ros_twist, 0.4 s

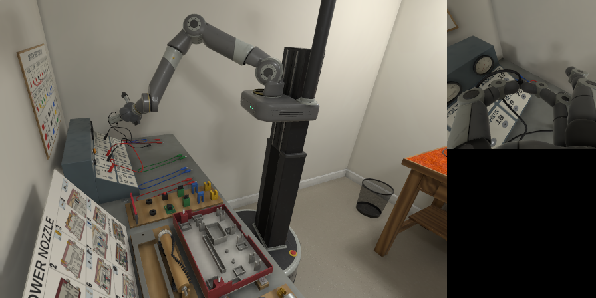R 771 -252 182, 62 -61 -49, -71 -71 -2, 3, tips 0 -17 159, 30 95 176, 0 10 161, -30 94 177. Base. Camera 566 1036 609, -26 -87 -43, -96 26 6

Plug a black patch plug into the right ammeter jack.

twist: {linear: {x: 0.084, y: -0.005, z: -0.085}, angular: {x: 0.20, y: -0.61, z: -0.09}}
gripper: {position: 0.000}
thumb: {thumb_x: 0.000, thumb_y: 0.000, thumb_z: 0.000}
index: {index_x: 0.000, index_y: 0.000, index_z: 0.000}
middle: {middle_x: 0.000, middle_y: 0.000, middle_z: 0.000}
ring: {ring_x: 0.000, ring_y: 0.000, ring_z: 0.000}
cmd_vel: {linear: {x: 0.000, y: 0.000}, angular: {z: 0.000}}
